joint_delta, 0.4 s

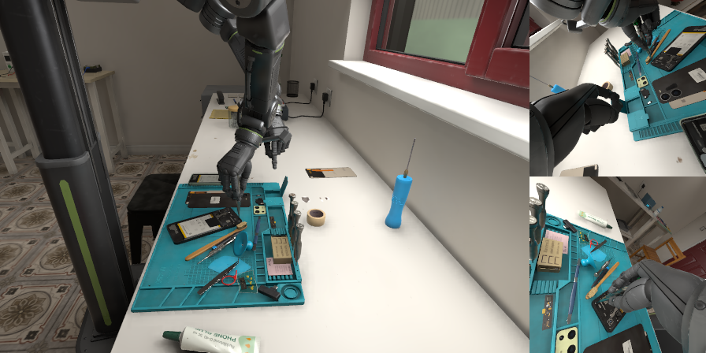R joints 64 34 -132 87 -98 69 25, 295 -280 832, 0 0 -100, -78 -62 0, 0, tips 11 33 104, 20 47 106, 5 44 104, -8 34 52, -18 34 47. L joints 58 -2 -120 53 113 -18 -44, 421 -119 842, -6 0 -100, -13 99 1, 0, tips 28 -65 79, 24 -89 104, 5 -33 54, -8 -32 49, -18 -31 46. Torso joints 924. Base. Camera 189 -866 1180, 24 86 -45, 96 -26 2

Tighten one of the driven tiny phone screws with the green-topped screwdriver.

R478534553456594484542499t501503499i499496499m500500500r500500500l500500500 L500500500499500500500500t500500500i500497498m500500500r500500500l500500500 B500500500
